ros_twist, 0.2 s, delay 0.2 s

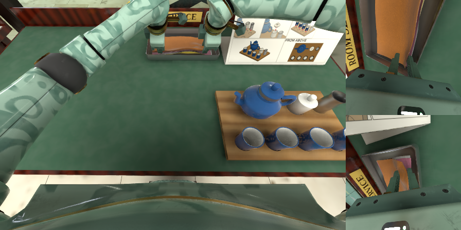R 692 -136 861, 42 0 -91, -91 0 -42, 22. L 693 53 861, 42 2 -91, -91 1 -41, 22. Base. Head 0 63. Camera 189 0 1220, 45 0 -89, 0 -100 0

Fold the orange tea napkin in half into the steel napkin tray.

right_twist: {linear: {x: -0.042, y: 0.007, z: 0.105}, angular: {x: 0.00, y: 0.06, z: -0.02}}
right_gripper: {position: 0.022}
left_twist: {linear: {x: -0.044, y: 0.012, z: 0.110}, angular: {x: 0.00, y: 0.04, z: 0.02}}
left_gripper: {position: 0.022}
cmd_vel: {linear: {x: 0.000, y: 0.000}, angular: {z: 0.00}}
head: {pan: 0.00, tilt: 0.00}
